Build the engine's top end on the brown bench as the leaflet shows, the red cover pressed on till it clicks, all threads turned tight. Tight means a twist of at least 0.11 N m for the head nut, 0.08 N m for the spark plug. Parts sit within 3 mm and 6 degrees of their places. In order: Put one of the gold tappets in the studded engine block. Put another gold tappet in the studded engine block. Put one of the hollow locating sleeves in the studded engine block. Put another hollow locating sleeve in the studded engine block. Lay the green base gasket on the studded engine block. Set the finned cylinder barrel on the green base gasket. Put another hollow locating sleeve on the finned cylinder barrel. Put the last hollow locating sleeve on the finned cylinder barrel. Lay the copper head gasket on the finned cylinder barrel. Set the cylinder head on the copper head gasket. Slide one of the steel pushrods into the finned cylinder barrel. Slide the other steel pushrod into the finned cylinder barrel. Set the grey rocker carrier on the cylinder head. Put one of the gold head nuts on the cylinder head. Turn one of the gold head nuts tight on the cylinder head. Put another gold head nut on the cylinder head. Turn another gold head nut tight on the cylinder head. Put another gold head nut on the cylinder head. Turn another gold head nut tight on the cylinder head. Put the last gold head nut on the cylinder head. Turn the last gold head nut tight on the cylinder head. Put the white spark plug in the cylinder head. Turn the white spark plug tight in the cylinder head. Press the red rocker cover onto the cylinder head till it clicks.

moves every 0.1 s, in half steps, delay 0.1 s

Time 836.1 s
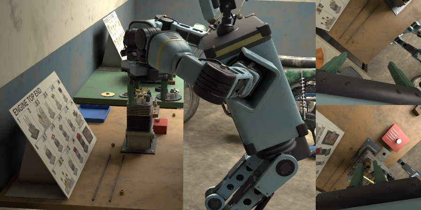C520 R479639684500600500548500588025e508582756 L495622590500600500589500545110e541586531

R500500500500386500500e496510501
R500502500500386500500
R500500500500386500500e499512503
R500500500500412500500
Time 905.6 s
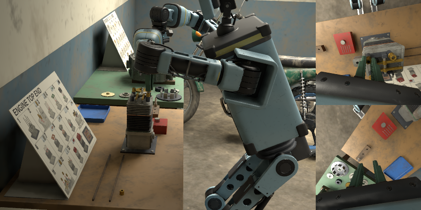C520 R504621755500600500435500424025e560580807 L496639683500600501437501422013e495587606

L500500500500566500500e499504498
hold
hold
hold
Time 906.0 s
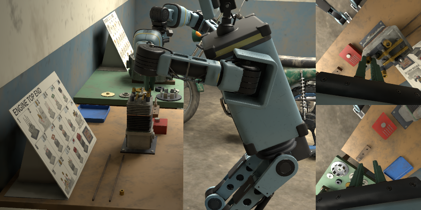C520 R504621755500600500435500424025e560580807 L496639683500600501412501453013e495587606

L500500500500500500512
hold
hold
hold
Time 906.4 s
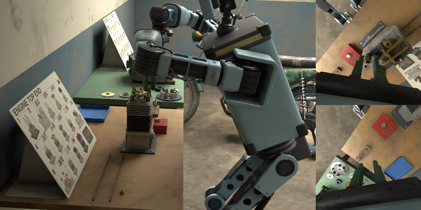C520 R504621755500600500435500424025e560580807 L496639683500600501412501453025e495587606

L500500500500474500500
L500500500500428500500
L500500500500396500500
L500500500500388500500e504480499
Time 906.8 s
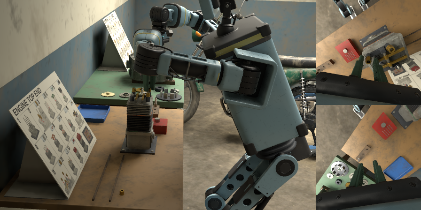C520 R504621755500600500435500424025e560580807 L496639683500600501442501418025e495586606

L500500500500386500500
L500500500500386500500
L500502500500386500500
L500500500500386500500
